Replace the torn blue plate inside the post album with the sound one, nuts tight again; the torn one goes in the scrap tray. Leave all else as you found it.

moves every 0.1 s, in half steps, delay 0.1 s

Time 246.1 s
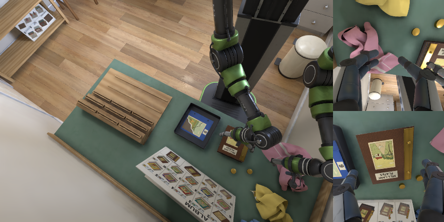C569 R559734292510599496584489446126t500427645i512572646m488572646e541659364 L603726261499600500410499543042t500530646i512470647m488471647e629665339

R452484503485550462500t500512501i500489501m500488501 L484498501
R454482509484554461500t500512500i500487500m500487500 L484498501500496500500
R459480518485554460500t500511500i500488500m500488500 L480500502500496500500
R465480527486556461500t500510500i500488500m500488500 L477500502500494500500
R470480535486556461500t500511500i500488500m500488500 L473500503500492500500
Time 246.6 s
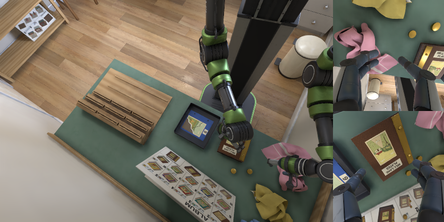C569 R552731293530593479555465424097t500442646i512557647m488556647e531664377 L600726261500600501408499540042t500530646i512470647m488471647e628665339

R477480543489558461500t500511500i500488500m500488500 L470500503500492500500
R486480550492558461500t500511500i500488500m500488500 L469502501500492500500
R493480555495558462500t500511500i500488500m500488500 L467502500499492499500
R503482557499558463500t500511500i500488500m500488500 L466502501500490500500
R510484559502558463500t500511500i500488500m500488500 L466504501499488501500
